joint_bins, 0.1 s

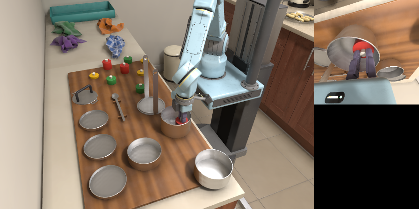R joints -46 35 0 105 -12 46 35, 405 365 931, 0 0 -100, 0 100 0, 14. Torso joints 527. Base. Camera 730 971 1544, -27 -74 -62, -94 34 0

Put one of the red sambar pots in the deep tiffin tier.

128 128 128 129 128 127 129 0 128 128 128 128
